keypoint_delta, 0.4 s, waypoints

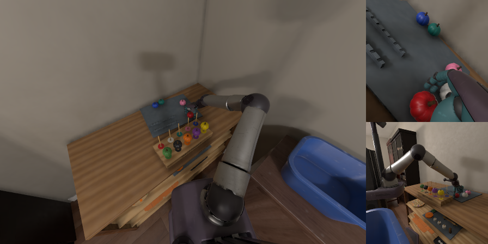R 61 725 682, 0 100 0, -71 0 70, 73, tips 15 3 124, 24 90 126, 6 90 125, -10 40 66, -21 39 59. Base. Head -8 50. Camera 760, 0 77 64, 100 0 0

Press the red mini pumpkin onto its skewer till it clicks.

R500501500492499507507499493t500505500i500496500m500495500r500500499l501500500
